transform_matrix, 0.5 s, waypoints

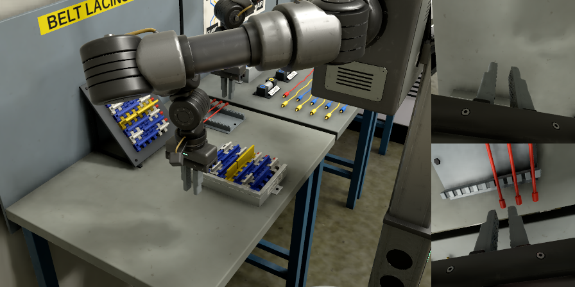R 571 -231 59, 0 0 -100, 100 0 0, 15. L 338 326 121, 0 0 -100, 100 0 0, 18. Base. Camera -181 1057 815, 44 -71 -54, -85 -53 0
right matrix: 0.000 1.000 -0.001 0.571 1.000 0.000 0.000 -0.231 0.000 -0.001 -1.000 0.059; gripper: 0.015
left matrix: -0.001 1.000 0.002 0.338 1.000 0.001 0.001 0.326 0.001 0.002 -1.000 0.121; gripper: 0.018
base: 0.000 0.000 0.000

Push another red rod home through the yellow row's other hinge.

right matrix: 0.001 1.000 -0.001 0.571 1.000 -0.001 -0.001 -0.230 -0.001 -0.001 -1.000 0.033
